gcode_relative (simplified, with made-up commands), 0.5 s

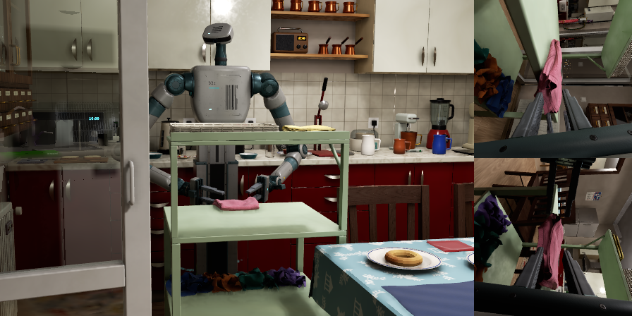R 386 -55 821, 67 73 -12, 17 0 98, 40. L 385 76 822, 74 -66 -13, 17 0 99, 40. Base. Camera 2793 -467 1301, -97 20 -12, 20 98 1

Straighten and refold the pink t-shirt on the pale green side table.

T1 G91 G1 X18.2 Y19.0 Z0.8
T2 G91 G1 X18.0 Y-17.0 Z0.8
